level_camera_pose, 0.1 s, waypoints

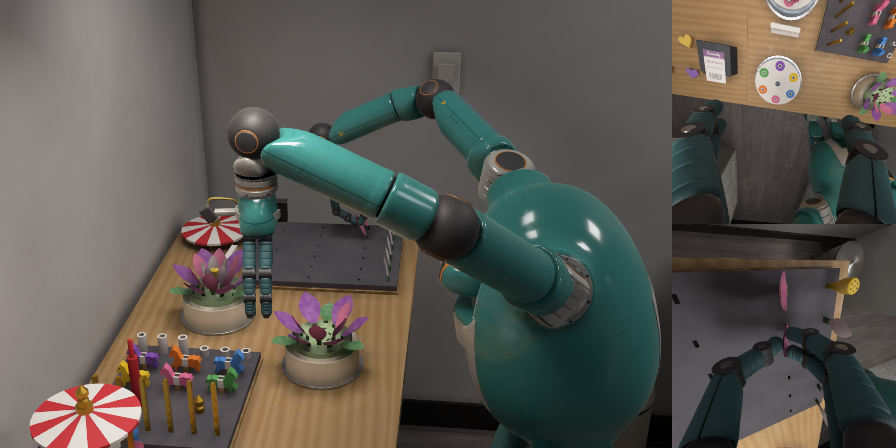R 35 1072 2171, 36 93 -4, 93 -36 -11, 1, tips 0 -9 145, 12 9 147, -12 9 147. L -120 708 1228, 0 100 -1, 2 1 100, 126, tips 0 75 145, 12 -74 147, -12 -74 147. Base. Camera 1148, -1 45 89, 100 2 0
R509768793536593496593464489001t500500500i500500500m500500500 L470677557500600499502501600126t500500500i500500500m500500500 B500500500

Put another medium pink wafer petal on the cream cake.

R509765793535593496593464489000t500504498i500497498m500497498 L470677557500600500502500600126
